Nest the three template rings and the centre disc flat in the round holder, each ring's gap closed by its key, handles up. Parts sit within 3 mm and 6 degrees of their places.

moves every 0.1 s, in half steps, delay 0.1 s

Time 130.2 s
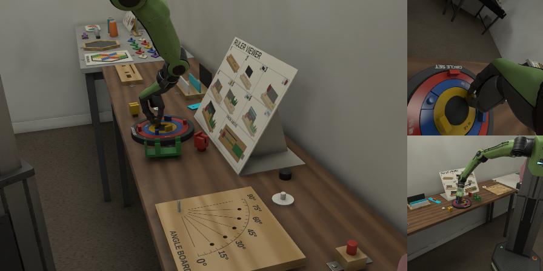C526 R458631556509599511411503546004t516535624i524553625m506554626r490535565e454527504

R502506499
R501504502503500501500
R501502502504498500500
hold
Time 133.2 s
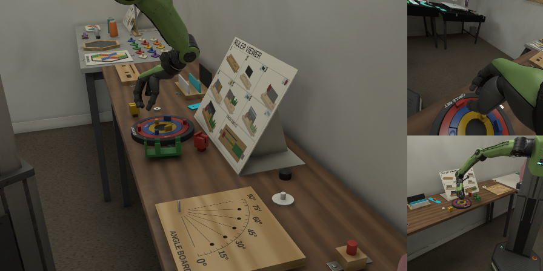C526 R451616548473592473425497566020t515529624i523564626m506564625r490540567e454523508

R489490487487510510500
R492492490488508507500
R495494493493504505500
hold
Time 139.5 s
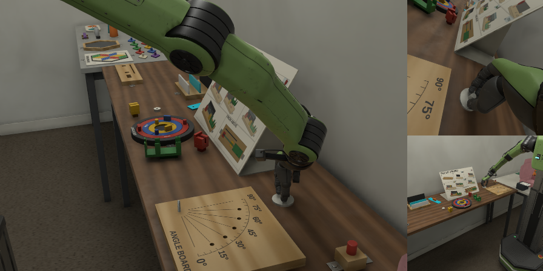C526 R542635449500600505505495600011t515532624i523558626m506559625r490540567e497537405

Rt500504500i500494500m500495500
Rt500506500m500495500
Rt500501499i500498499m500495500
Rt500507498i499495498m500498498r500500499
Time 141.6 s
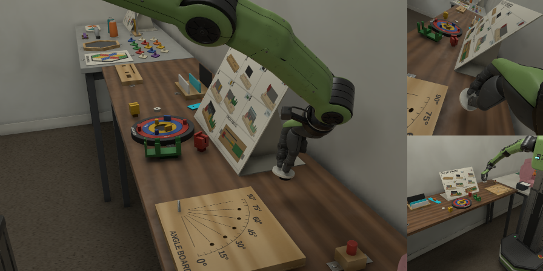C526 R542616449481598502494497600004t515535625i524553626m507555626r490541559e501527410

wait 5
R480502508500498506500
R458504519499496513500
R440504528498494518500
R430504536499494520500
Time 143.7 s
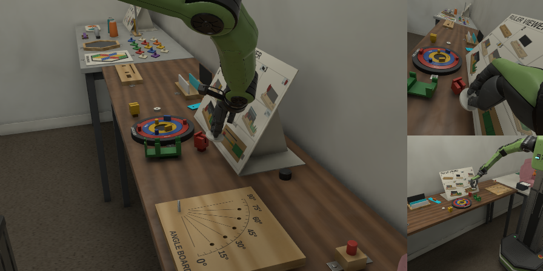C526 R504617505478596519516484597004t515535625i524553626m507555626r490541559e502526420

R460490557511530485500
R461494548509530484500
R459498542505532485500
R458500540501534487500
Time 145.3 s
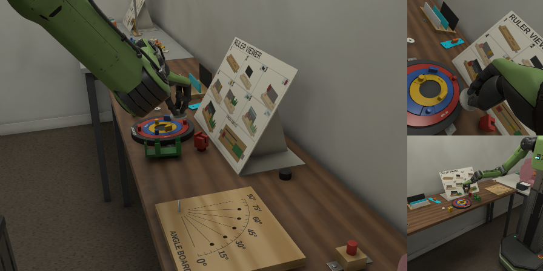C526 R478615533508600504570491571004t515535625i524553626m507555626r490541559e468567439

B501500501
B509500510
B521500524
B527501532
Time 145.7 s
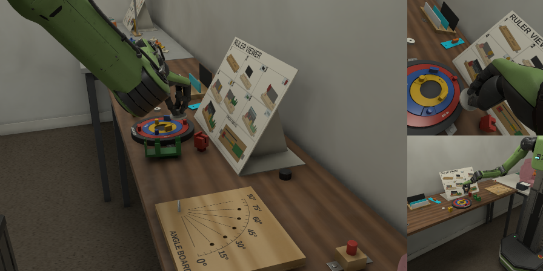C526 R475614536508600505568491573004t515535625i524553626m507555626r490541559e466567445

R496504510 B523501526
R497500503
hold
R507492484
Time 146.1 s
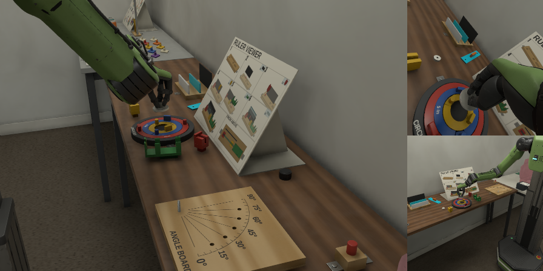C526 R463616551508600504564492577004t515535625i524553626m507556626r490541559e461567455

hold
hold
hold
hold
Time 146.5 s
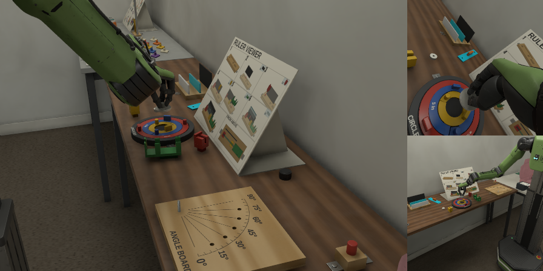C526 R465615549508600505564491576004t515535625i524553626m507556626r490541559e462567455

hold
hold
hold
R499512503
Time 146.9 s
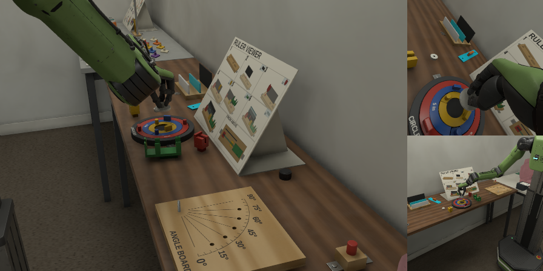C526 R465615549508600505564491576004t515535625i524553626m507556626r490541559e462567455

R498524501499498503500
R496534500498500505500
R494542502496502506500
R497542503498500505500
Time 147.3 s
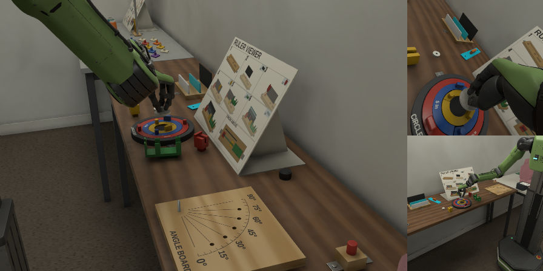C526 R464621549505600504564494577004t515535625i524553626m507556626r490541559e459569455

R499536503499498503500
R500530500499496503500
R499524498501496502500
R499518498
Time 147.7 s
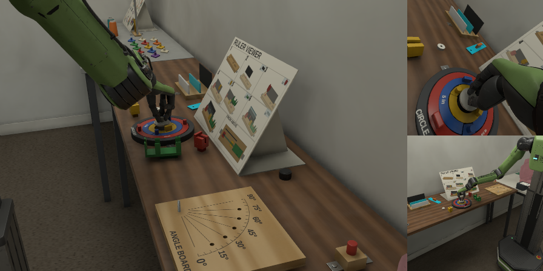C526 R464628550503600503563496578004t515535625i524553626m507556626r490541559e457570456

R499514498500498500500
R500510500500498500500
R500508500500498500500
R500504500
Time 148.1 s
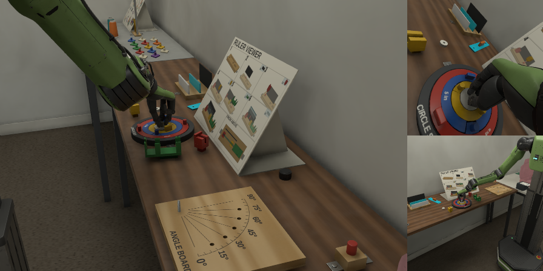C526 R464631549502600503561497579004t515535625i524553626m507556626r490541559e456570456

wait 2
Rt500504499i499498499m500498499
Rt500499500i500499500m500499500
Rt500498500i500502500m500502500
Rt500497500i500503500m500503500
Rt500497500i500505500m500505500
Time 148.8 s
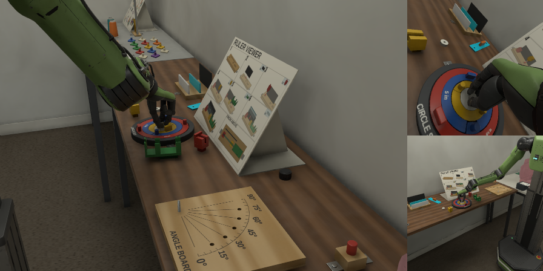C526 R464632550502600503561496579007t515533625i525554626m507556626r490541559e456570456

Rt500494500i500512500m500508500r500500502
Rt500497500i500509500m500506500r500500504
Ri499506500r500500505
Ri499501500r500500504
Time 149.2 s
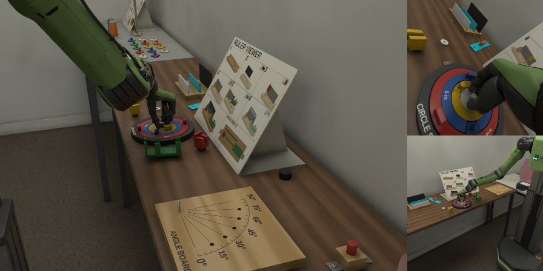C526 R464632549502600503561496579020t515529625i524564626m507564626r490540562e456570456

Rr500500503
R500490500
R500474500501500497500
R499460496500502496500
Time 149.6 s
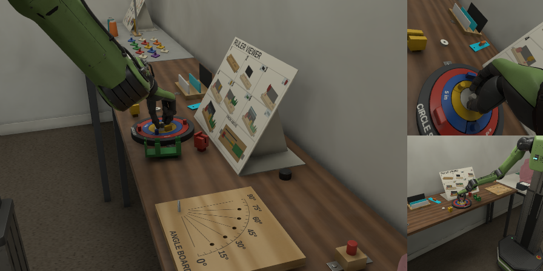C526 R464630550503600503561496579020t515529625i524564626m507564626r490540566e457570455

R494450491500502496500
R493440488502502495500
R492434484502502495500
R491432482502504493500
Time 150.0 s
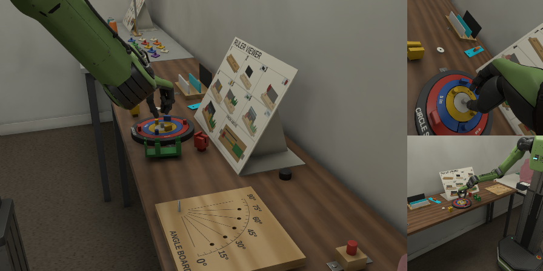C526 R463618547506600504562493578020t515529625i524564626m507564626r490540566e462568453

R491434482502502493500
R491440482502502493500
R492450484502502495500
R496466489501502497500
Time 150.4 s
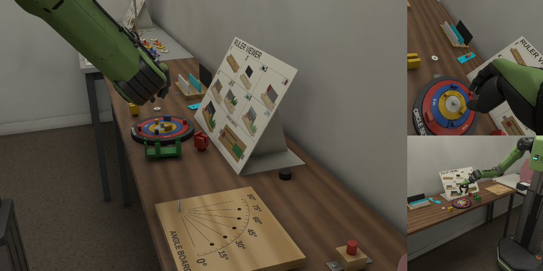C526 R461604544511599506563488577020t515529625i524564626m507564626r490540566e466565451

R498486494
hold
hold
hold
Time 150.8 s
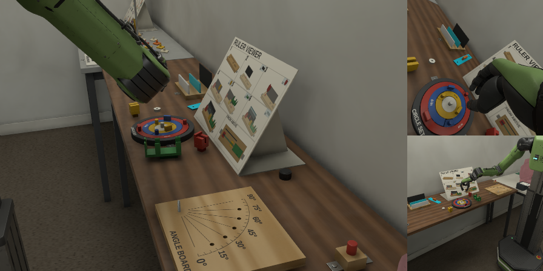C526 R461601542512599506564488576020t515529625i524564626m507564626r490540566e467564451

hold
hold
hold
hold
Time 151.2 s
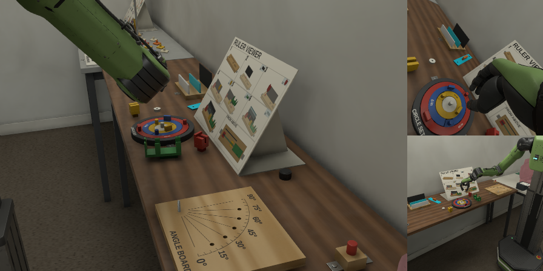C526 R461602542512599506564488576020t515529625i524564626m507564626r490540566e467564451

hold
hold
hold
hold
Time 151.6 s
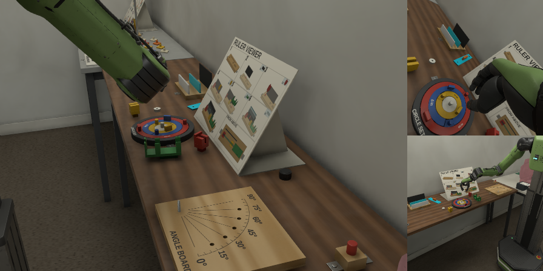C526 R461602543512599506564488576020t515529625i524564626m507564626r490540566e467564451

done
